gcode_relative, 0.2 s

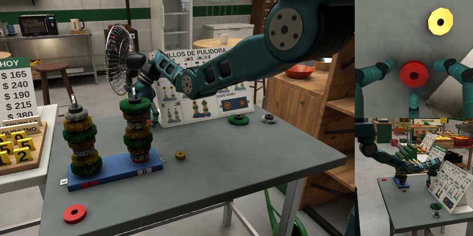R 655 -57 23, 0 0 -100, -38 -93 0, 71, tips 0 -43 152, 38 22 153, -38 22 153. Base. Camera -96 447 452, 67 -61 -42, -68 -74 -2

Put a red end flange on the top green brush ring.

G91 G1 X0.0 Y-0.2 Z-5.9 A0.0 B0.0 C0.0 S50.5
M100 (thumb) 0.0 5.8 0.1
M100 (index) -5.2 -2.5 0.1
M100 (middle) 4.2 -2.4 0.1
